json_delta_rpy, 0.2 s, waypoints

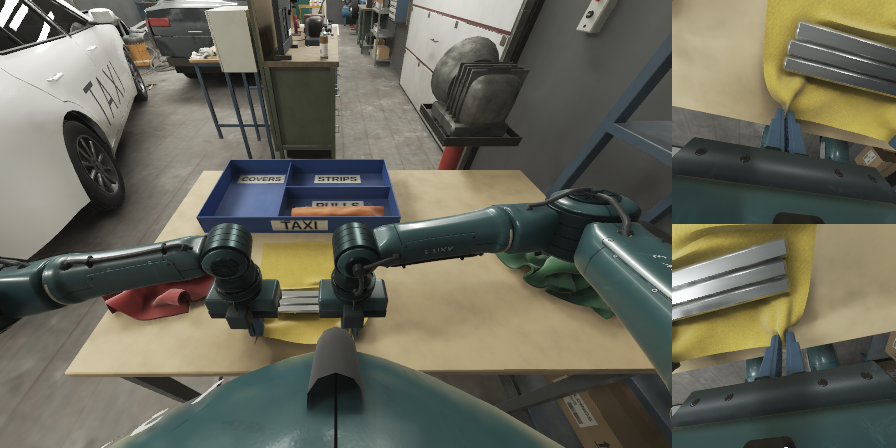R 300 -28 50, -13 -1 -99, 1 -100 0, 8. L 300 153 51, -13 1 -99, 1 -100 -1, 2. Base. Head 0 45. Camera 111 0 526, 71 0 -71, 0 -100 0

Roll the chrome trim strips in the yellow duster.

{"right": {"position": {"x": 12.9, "y": 0.0, "z": 10.8}, "rotation": {"roll": 0.0, "pitch": 4.5, "yaw": 0.0}, "grip": 0.05}, "left": {"position": {"x": 13.0, "y": -1.0, "z": 10.8}, "rotation": {"roll": 0.0, "pitch": 5.0, "yaw": 0.0}, "grip": 0.03}, "base": {"forward": 0.0, "left": -0.1, "turn_left": 0.0}}
